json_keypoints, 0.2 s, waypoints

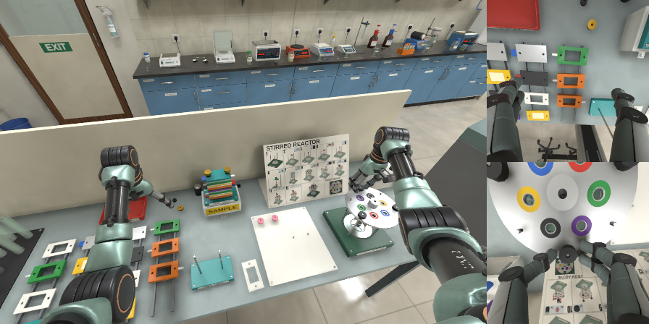R 540 -584 191, 0 1 -100, 2 100 1, 32, tips 0 -25 145, 12 24 146, -12 24 147. L 603 217 203, 0 0 -100, 0 -100 0, 126, tips 0 75 145, 12 -74 147, -12 -74 147. Base. Head -12 42. Camera 136 -20 795, 72 -16 -67, -21 -98 0
{"right": {"points": [540.2, -584.8, 310.6, 539.3, -609.4, 190.4, 540.5, -557.9, 190.9], "thumb": [0.0, -24.6, 145.1], "index": [11.5, 24.2, 146.3], "middle": [-11.5, 23.9, 146.7]}, "left": {"points": [602.4, 217.6, 322.8, 602.8, 144.4, 202.9, 602.8, 290.5, 202.7], "thumb": [0.0, 75.1, 145.4], "index": [11.5, -74.1, 146.5], "middle": [-11.5, -74.1, 146.5]}, "base": [0.0, 0.0, 0.000], "head": [-0.216, 0.737]}

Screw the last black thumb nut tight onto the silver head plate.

{"right": {"points": [541.9, -583.9, 310.9, 553.3, -603.2, 190.8, 530.6, -562.7, 191.1], "thumb": [0.0, -20.6, 145.1], "index": [11.5, 20.2, 146.3], "middle": [-11.5, 18.9, 146.7]}, "left": {"points": [602.8, 217.6, 322.6, 603.2, 144.3, 202.7, 603.2, 290.4, 202.4]}, "base": [0.0, 0.1, 0.000]}
